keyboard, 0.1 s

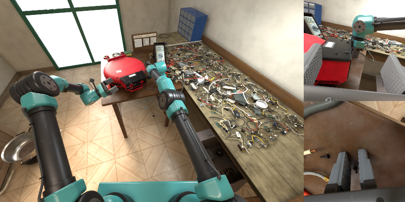R 75 725 820, 6 100 7, -66 9 -74, 16. L -270 577 666, 83 -26 50, 51 0 -86, 94. Camera 739, 0 75 66, 100 0 0

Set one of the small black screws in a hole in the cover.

R> x3
